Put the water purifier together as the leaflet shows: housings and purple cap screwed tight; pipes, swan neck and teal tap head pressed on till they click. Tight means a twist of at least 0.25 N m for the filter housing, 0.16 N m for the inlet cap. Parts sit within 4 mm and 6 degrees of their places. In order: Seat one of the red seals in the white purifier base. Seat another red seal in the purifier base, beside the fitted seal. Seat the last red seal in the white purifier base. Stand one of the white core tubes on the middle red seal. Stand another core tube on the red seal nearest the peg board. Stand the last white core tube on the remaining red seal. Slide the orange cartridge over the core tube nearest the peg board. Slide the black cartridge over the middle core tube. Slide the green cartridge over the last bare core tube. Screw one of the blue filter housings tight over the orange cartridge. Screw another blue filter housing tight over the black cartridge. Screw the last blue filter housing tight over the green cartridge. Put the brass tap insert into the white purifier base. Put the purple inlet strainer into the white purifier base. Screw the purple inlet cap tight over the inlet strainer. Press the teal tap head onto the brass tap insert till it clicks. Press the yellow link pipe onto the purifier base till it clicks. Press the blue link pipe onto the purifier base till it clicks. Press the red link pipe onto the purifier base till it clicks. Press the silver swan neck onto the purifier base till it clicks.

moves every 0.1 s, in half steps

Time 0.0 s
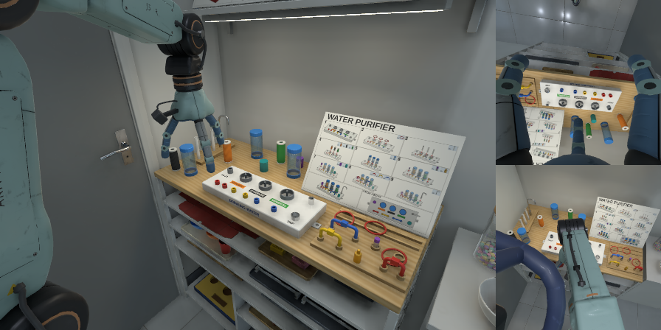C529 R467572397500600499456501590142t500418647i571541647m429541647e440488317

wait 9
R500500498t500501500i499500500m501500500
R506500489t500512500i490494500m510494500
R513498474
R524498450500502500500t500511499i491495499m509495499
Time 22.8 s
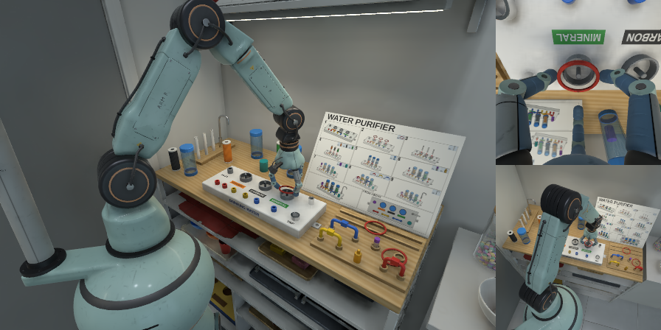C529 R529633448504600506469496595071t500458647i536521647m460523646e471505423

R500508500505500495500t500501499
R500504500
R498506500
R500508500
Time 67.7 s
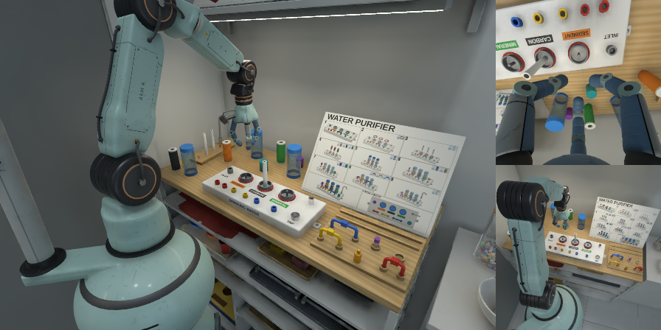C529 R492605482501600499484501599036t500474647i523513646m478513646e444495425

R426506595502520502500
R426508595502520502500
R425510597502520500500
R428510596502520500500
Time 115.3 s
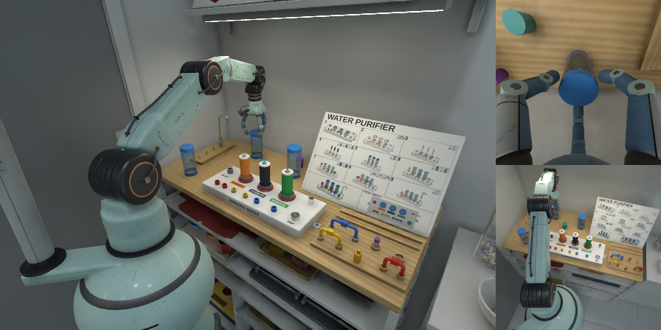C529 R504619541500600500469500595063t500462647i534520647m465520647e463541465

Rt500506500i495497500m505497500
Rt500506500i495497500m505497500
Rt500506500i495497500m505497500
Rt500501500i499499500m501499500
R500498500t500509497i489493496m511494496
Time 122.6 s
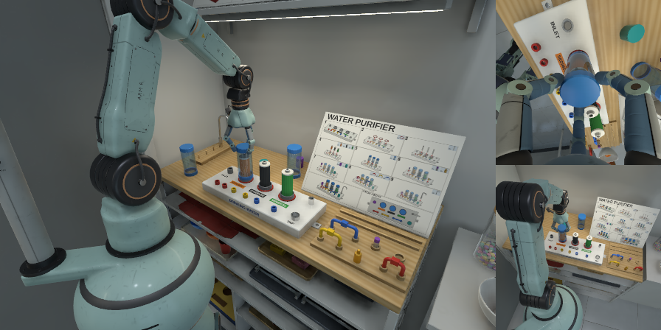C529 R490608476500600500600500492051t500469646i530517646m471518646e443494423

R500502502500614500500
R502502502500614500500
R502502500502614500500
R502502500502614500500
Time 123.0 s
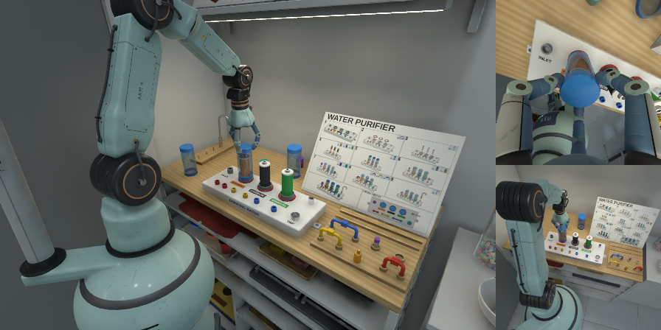C529 R490608477500600500558499419051t500469646i530517646m471518646e443494423

R502502500502612500500
R502502498502612500500
R502502498502612500500
R500502498502592500500
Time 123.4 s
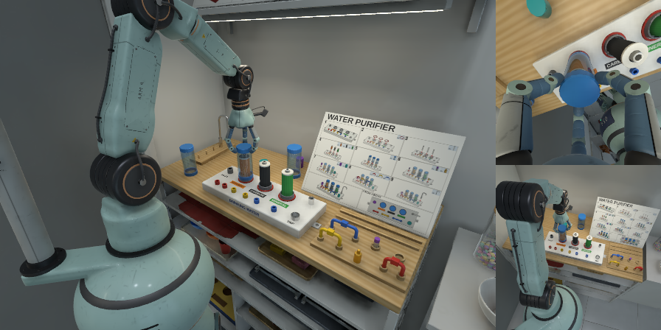C529 R491608477500600500477500403051t500468646i530517646m471517646e444494423

R500502498500566500500
R500502498500536500500
hold
hold
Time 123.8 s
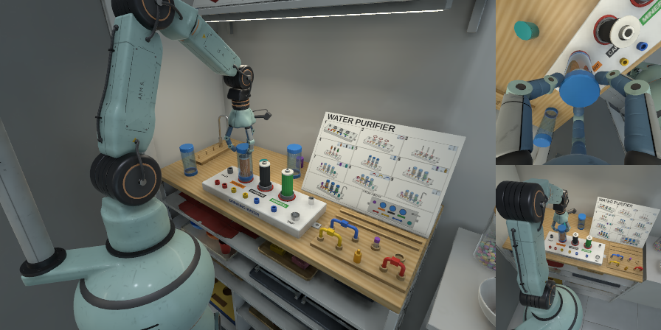C529 R491608477500600500448500415051t500468646i530517646m471517646e444494423

R500500500500500500500
hold
Ri471487487m525485489
hold
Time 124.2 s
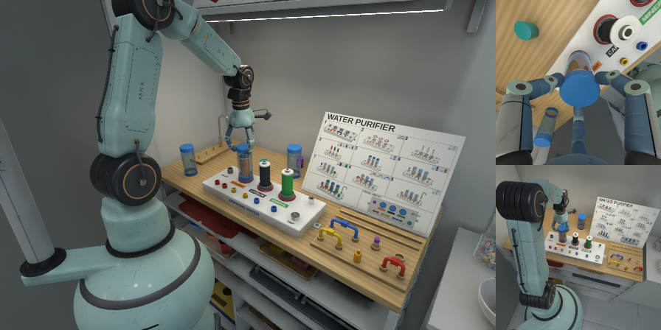C529 R491608477500600499447500415051t500468646i530517646m471517646e444494424

hold
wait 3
Rt500520492i473486488m525487490
R500500500500498500500t500510497i486493496m512493496
R498502498500492500500t500499500i500500501m500500501
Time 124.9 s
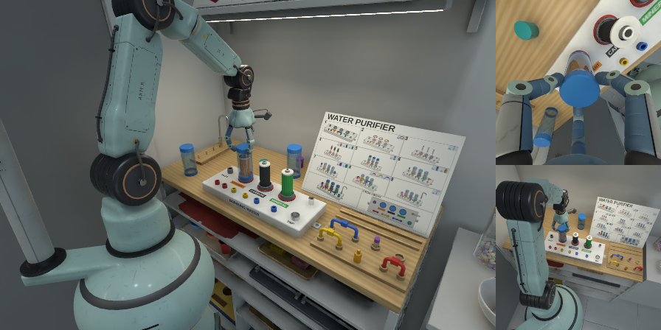C529 R491608477500600499448499415051t500468646i530518646m471517646e444494424

R498502498502480500500t500498500i502501500m498501500
R498502498500462500500t500496500i504502500m497503500
R498502500500430498500t500492500i507504500m494505500
R498502502500404498500t500491500i506503500m494505500
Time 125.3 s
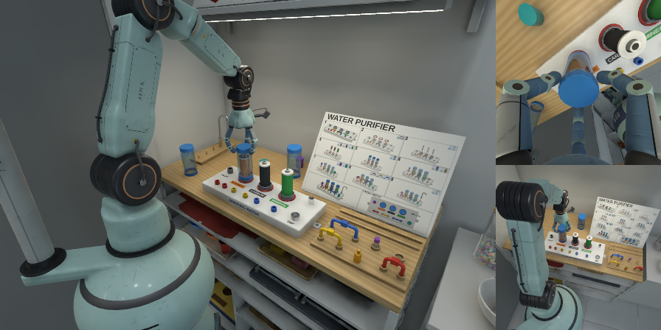C529 R491608477500600500478500402060t500463647i534520646m467519646e444494423

R500500500500392500500t500494500i503501500m497502500
R500500500500390500500t500498500
R500500500500390500500t500501500
R498500500498388498500
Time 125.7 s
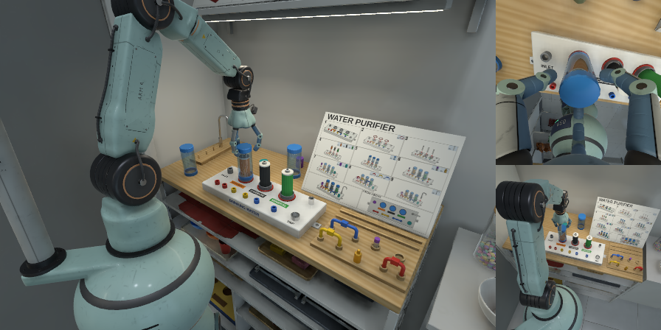C529 R490608477500600500558500418069t500457647i537521647m464521646e444494423

R498500500498390498500
R500498500500386500500
R500500498500388500500
R500500498500390500500
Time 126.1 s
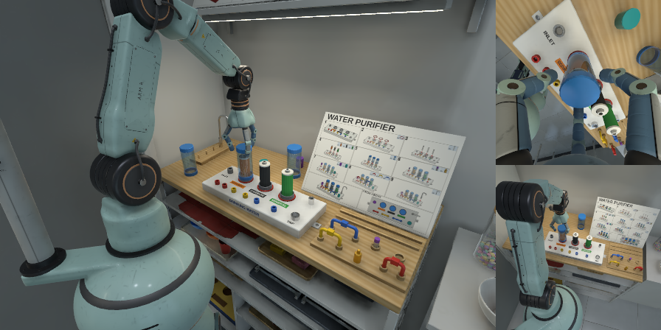C529 R490608476500600500599500489068t500458647i537521647m464521646e443494423

R500500498498390500500
R500500498498388500500
R500500500500388500500
R502500500500388500500
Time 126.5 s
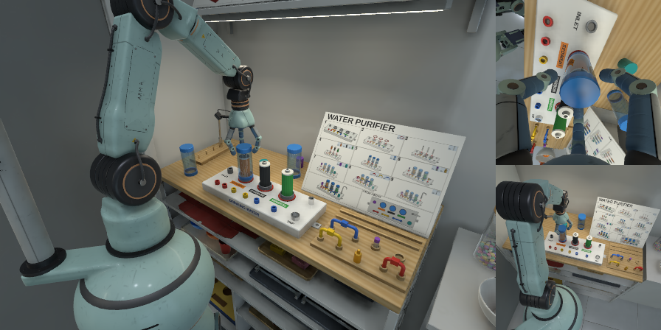C529 R490608476500600500574500567068t500458647i537521647m464521646e443494423

R502500498498390498500
R500500498498390498500
R500500500500390500500
R502500500500388500500
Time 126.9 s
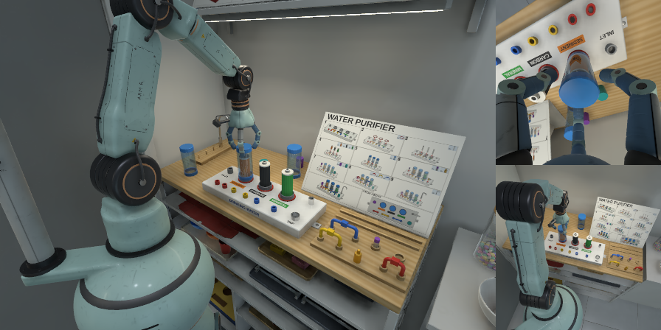C529 R490608476500600500499500600068t500458647i537521647m464521646e444494423

R502500500498388500500
R500500500498388498500
R500500502500388498500
R500500502500390500500
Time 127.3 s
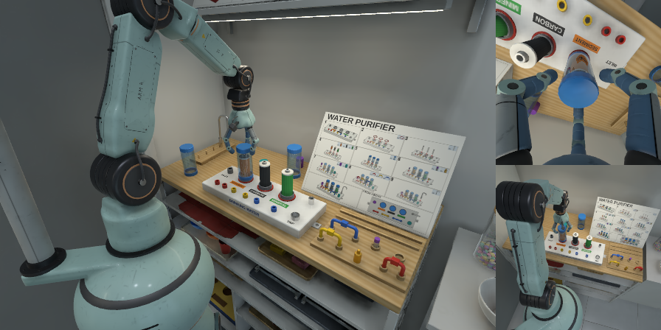C529 R491608476500600500424500566068t500458647i537521647m464521646e444494423

R502500500498388500500
R502500500498388498500
R500500502500388498500
R500500502500392500500
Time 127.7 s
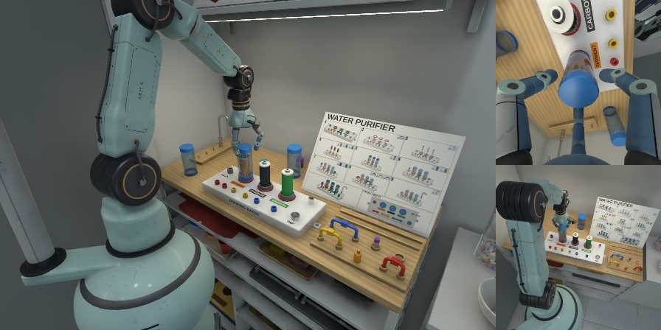C529 R491608476500600500401500486068t500458647i537521647m464521646e444494423

R500500500498412500500
R500500500500436500500
R500500500500464500500
R500500500
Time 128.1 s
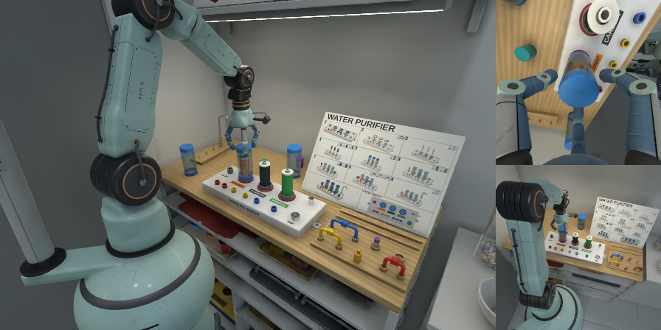C529 R491608476500600500420500440068t500458647i537521647m464521646e444494423

hold
hold
R500500500500502500500t500506500i495497500m505497500
R500500500500504500500t500502500i497499500m502498500
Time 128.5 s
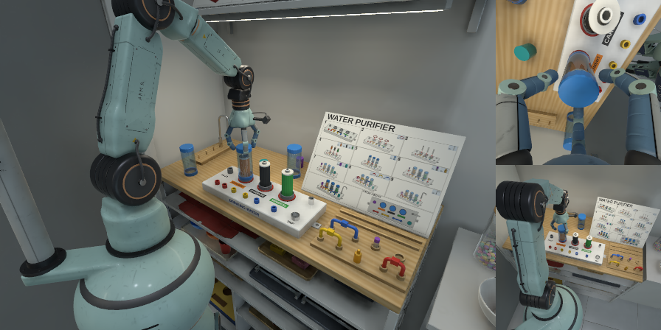C529 R491608477500600500420500440064t500461647i535520647m465520646e444494423

R500500500500508500500t500509498i488494498m511493498
R500500500500514500500t500505500i496498500m504497500
R500500500500530500500i496498500m504498500
R500500500500552500500t500501500i496498499m503498500
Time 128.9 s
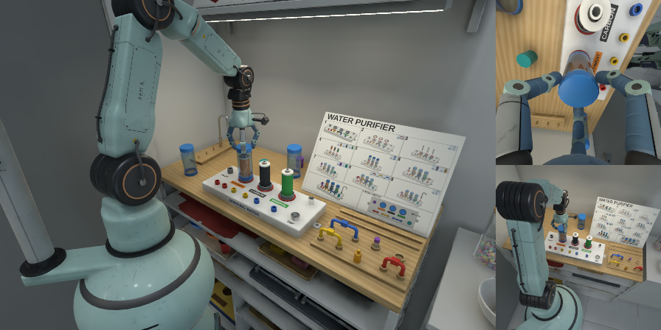C529 R491608477500600500410500455055t500465647i531518647m470518646e444494423

R500500498502578500500t500510497i485492495m514491495
R500502498502598500500t500518493i475486489m524486489
R500502498500606500500t500521492i473485487m527484487
R500500498500608502500i474485488
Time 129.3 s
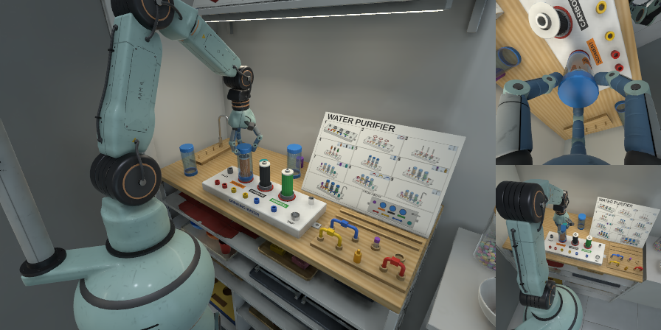C529 R491608476500600500404500527051t500467646i529517646m471517646e444494423

R500500498500610502500m526485488
R500500498500610500500
R498500498502610500500
R498500498502608500500
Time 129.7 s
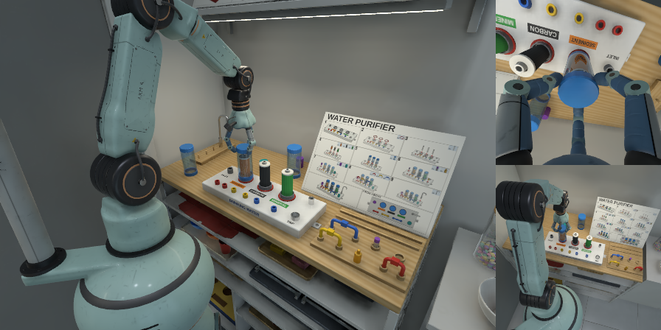C529 R491608476500600500456500590051t500467645i529517646m471517646e444494423

R498500498500608502500
R498500498500608502500
R498500498502610500500
R496500499502606500500
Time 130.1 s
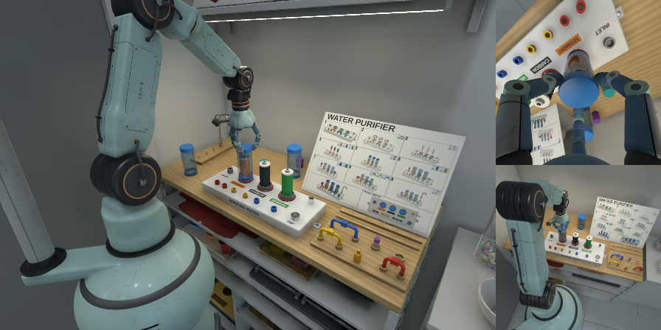C529 R491608476500600500536500593051t500467645i529517646m471517646e444494423

R498500500502608502500
R498500500502610502500
R496500499500610500500
R498500500500608500500
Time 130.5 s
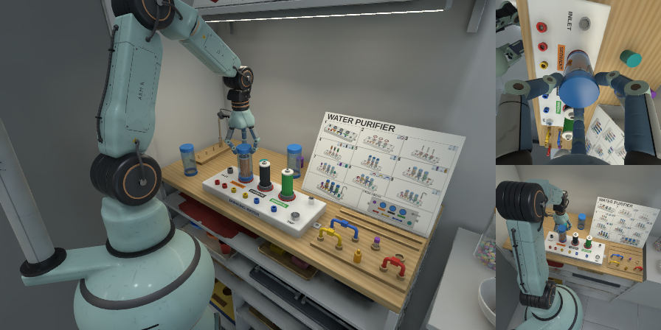C529 R490608476500600499594500535051t500467645i529518646m471518646e444494423

R498500500502608500500
R498500500502608500500
R498500502502610500500
R498500502502608500500
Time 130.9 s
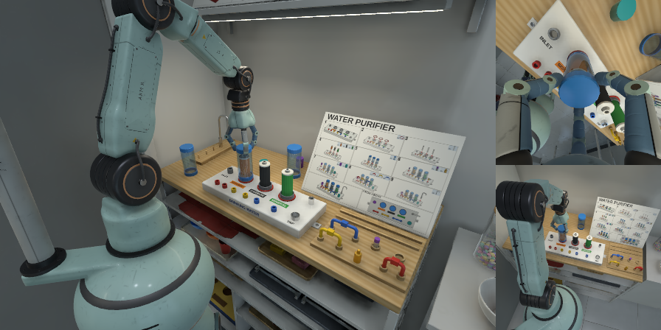C529 R490609477500600500590500455051t500467645i530517646m471518646e444494424

R500500502502608500500
R500500502502610500500t500518494i473485488m525483488
R500500502502608500500
R500500500502612500500
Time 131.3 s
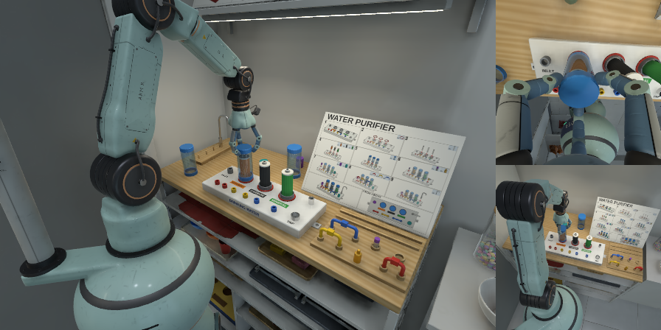C529 R491609477500600500528500404051t500467646i529517646m471517646e444494424

R500500500500608500500
R500500502500606500500
R500500502502588500500
R500500500502566500500
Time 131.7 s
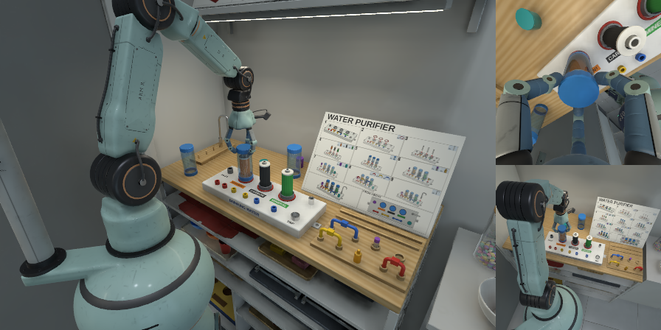C529 R491609477500600500457500410051t500467646i529517646m471517646e444494424

R500500500500536500500
hold
hold
R500500502500498500500t500515495i479490492m519488492
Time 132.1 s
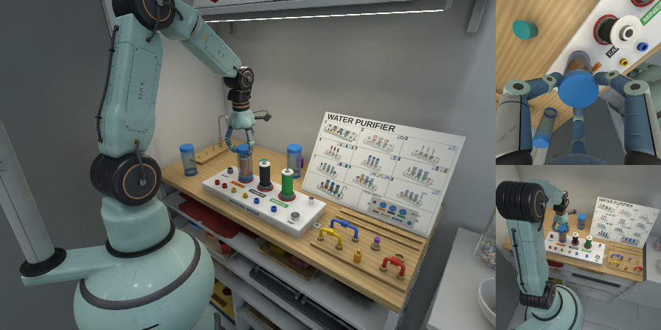C529 R491609477500600500449500414051t500466646i529517646m471517646e444494424

R500500502500494500500t500505499i493496498m507496498
R500500502500480500500t500499500i501500500m499500500
R500500502500462500500t500497500i503501500m498502500
R500500502500430500500t500495500i504502500m496502500
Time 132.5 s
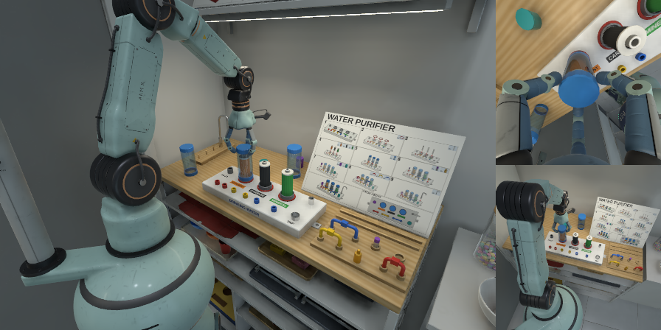C529 R491609477500600500469500405056t500464646i532519646m469518646e444494424

R498500500500402498500t500493500i505502500m494504500
R498500500500394498500i505502500
R500500500498390500500i503501501m497502501
R500500500498388500500t500499501
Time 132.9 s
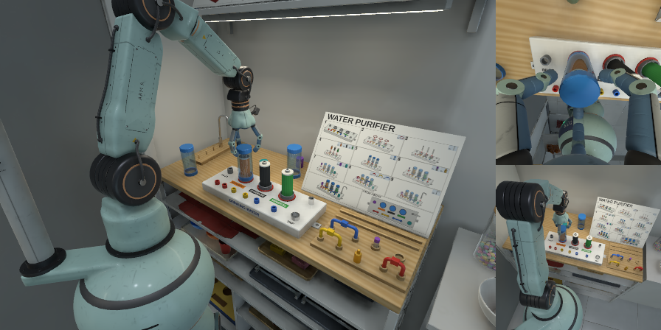C529 R490609477500600500539500408067t500458646i536521646m464521646e444494424

R498500500500390500500
R498500498500388500500
R500500498500390500500
R500500498500392500500
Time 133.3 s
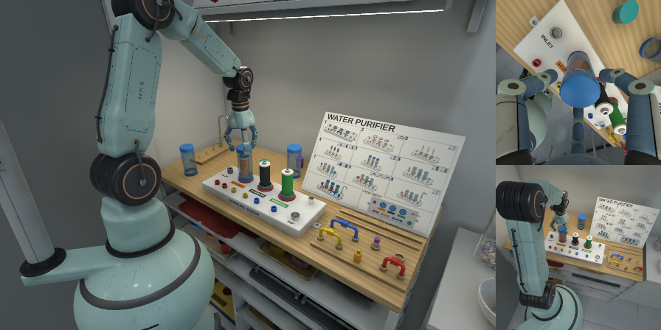C529 R490609476500600500598500478068t500458647i537521647m464521647e444494424

R500500498500392498500
R500500498498388498500
R500500500498388500500
R500500500498388500500
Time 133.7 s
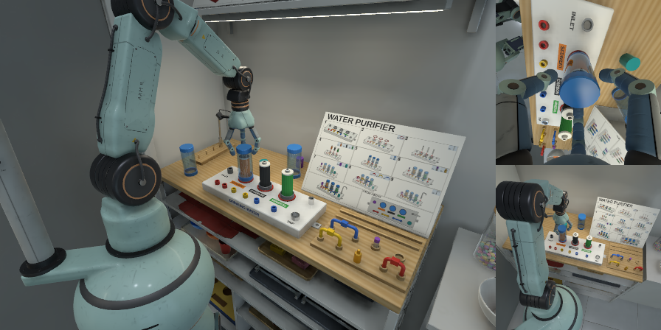C529 R490609476500600500581500559068t500458647i537521647m464521647e444494423

R500500498500392500500
R500500498500390500500
R502500500498390500500
R502500500498390498500
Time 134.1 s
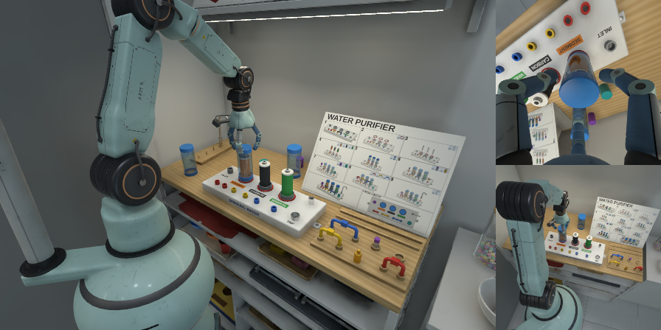C529 R491609476500600500509500600068t500458647i537521647m464521647e444494423

R502500500500390498500
R500500500500390500500
R500500500498388500500
R502500502498388500500
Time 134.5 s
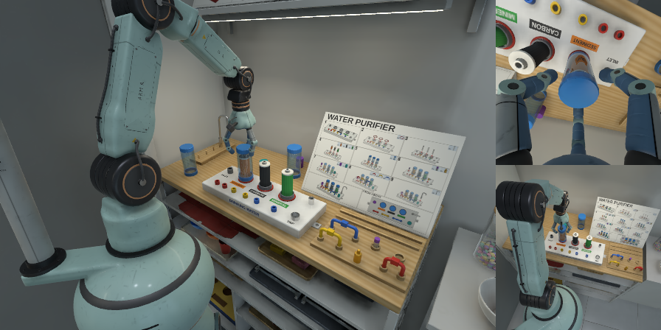C529 R491609476500600500431500573068t500458647i537521647m464521647e444494423

R502500502500390498500
R500500500500392498500
R500500500498390500500
R500500502498388500500
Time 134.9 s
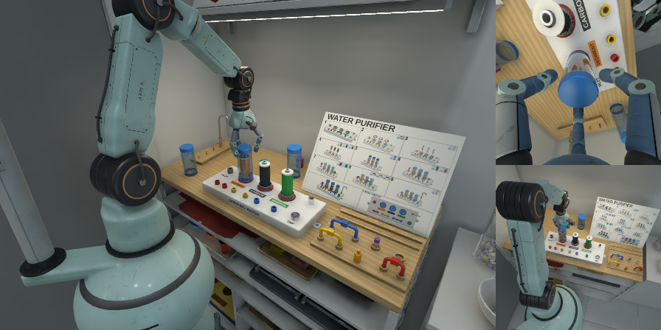C529 R491609476500600500400500497068t500458647i537521647m464521647e444494424

R500500502500392498500
R500500500500412498500
R500500500500434500500
R500500500500464500500
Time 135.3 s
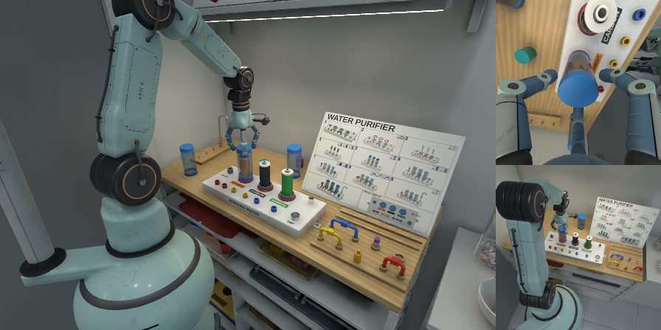C529 R491609477500600500419500441068t500458647i537521647m464521647e444494424

hold
hold
R500500500500504500500t500507500i494497500m505497500
R500500500500506500500t500503499i496498499m503498499
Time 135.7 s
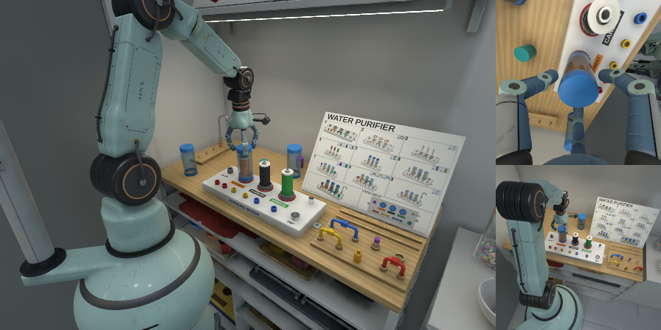C529 R491609476500600500419500441063t500461647i534520647m465520647e444494424

R500500500500508500500t500510498i487493497m513493497
R500500500500512500500t500505500i495497500m504497500
R500500500500530500500m503498501
R502500500500552500500t500504499i493497498m506496499
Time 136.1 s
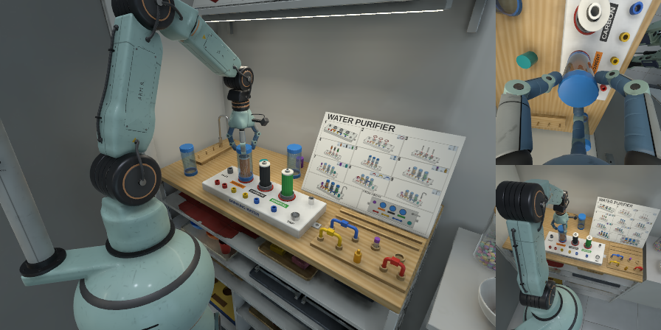C529 R491608476500600500410500456055t500465647i531517647m469518647e444494423

R500502500500578502500t500512496i482491493m517490494
R500502500500598502500t500520492i473485487m526484487
R500500498500608500500t500521492i473485487m527484487
R500500498502608500500t500520493
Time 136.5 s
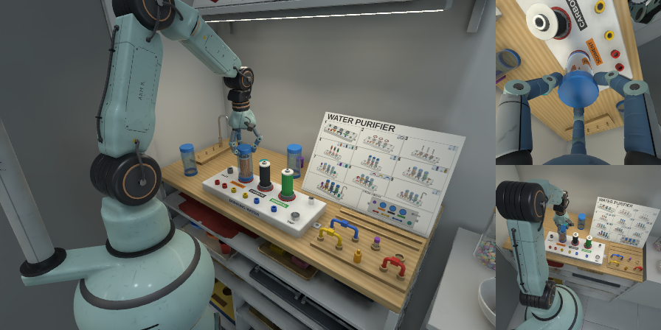C529 R491609476500600500404500528051t500467646i529516646m471518646e444494424

R500500498502608500500i474486488
R500500498500610500500t500519493
R498500498500610502500
R498500498502610502500
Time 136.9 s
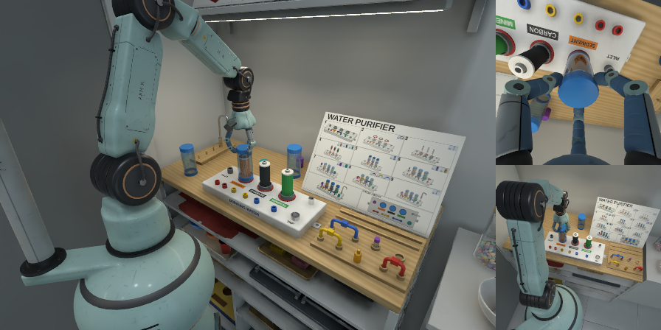C529 R491609476500600500456500590051t500467646i529517646m471518646e444494424

R498500498502608500500
R498500498500610500500
R498500500500610502500
R498500500502608502500
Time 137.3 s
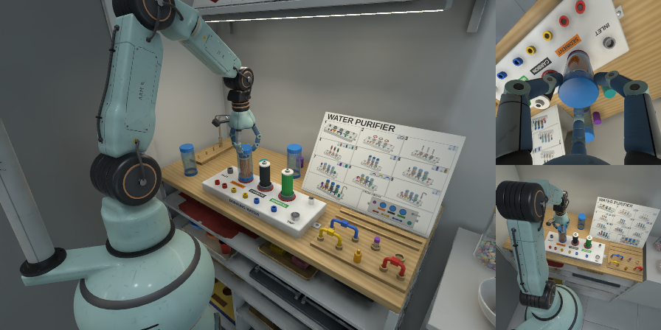C529 R491609476500600499536501593051t500467646i529517646m471518646e444494424

R498500498502608500500
R498500500500612500500
R498500500500608500500
R498500500502610500500i473486487m525482487
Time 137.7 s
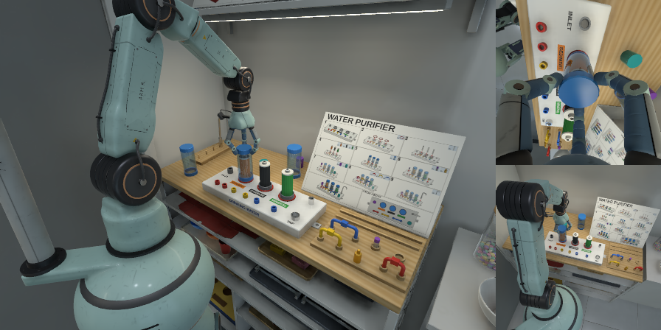C529 R490609476500600499594500535051t500467646i529517646m471518646e444494424

R498500500502610500500
R498500500502608500500
R498500500502608500500
R498500500502610500500
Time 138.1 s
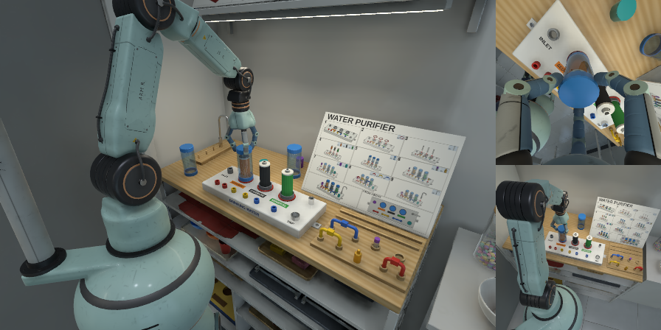C529 R491609477500600500589500455051t500467646i529517646m471518646e444494424

R498500500500610500500
R498500500500610500500
R498500502502610500500
R500500500502610500500
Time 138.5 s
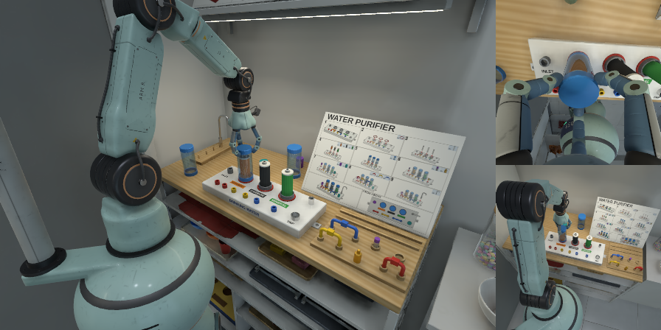C529 R491609477500600500526500403051t500467646i529517646m471518646e444494424

R500500500502610500500
R500500502500604500500
R500500502500588500500
R500500502500566500500
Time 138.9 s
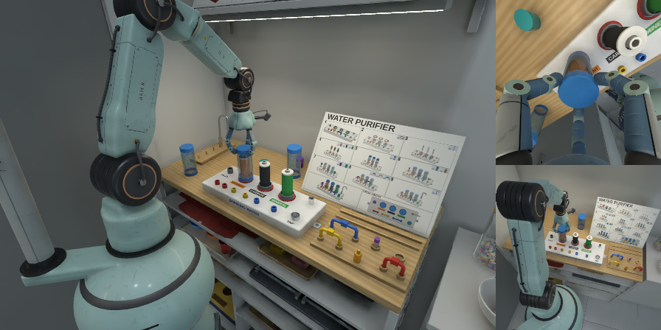C529 R491609477500600500457500410051t500467646i529517646m471517646e444495424

R500500502500536500500
hold
hold
R500500502500496500500t500514496i479490492m520487492
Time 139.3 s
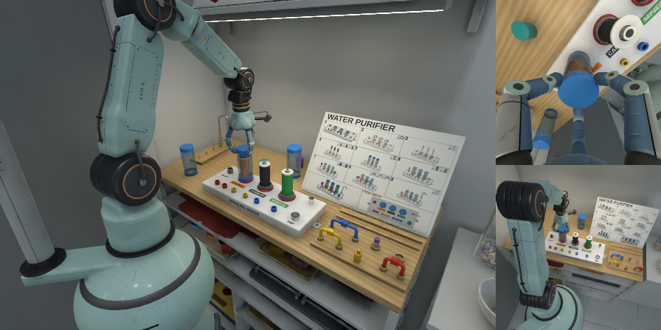C529 R491609477500600499448499415051t500467646i529517646m471517646e444495424

R500500502500492500500t500505499i493496498m507495498
R500500502500480500500t500499500i501500500m499501500
R498500502500460498500t500497500i503501500m498502500
R498500502500428498500t500495500i504502500m496502500
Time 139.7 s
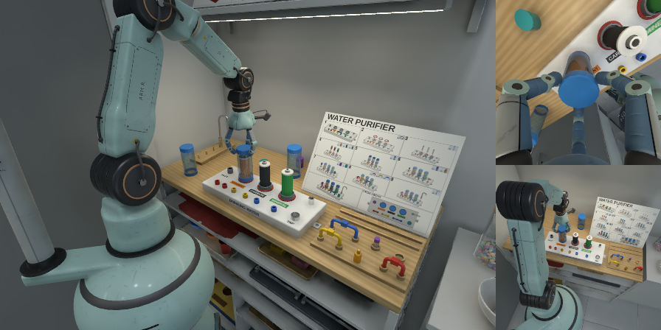C529 R491609477500600500469500405056t500464646i531519646m469519646e444494424

R498500502500400500500t500493500i506503500m495503500
R500500500500390500500i506503500
R500500500500388500500i504502500m497501500
R498500500498386500500i501501500
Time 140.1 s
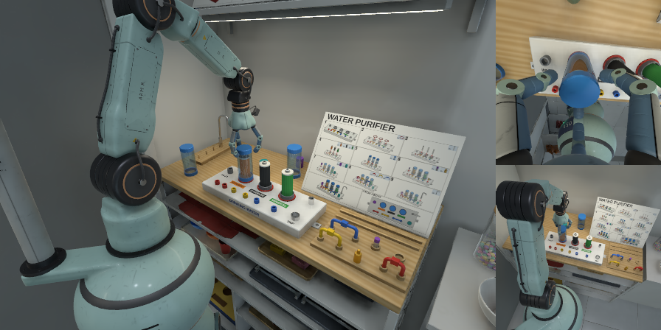C529 R490609477500600500549500413068t500458646i537521646m464521646e444494424

R498500500498388500500t500500501
R500500498500386500500
R500500498500388500500
R500500498500390498500
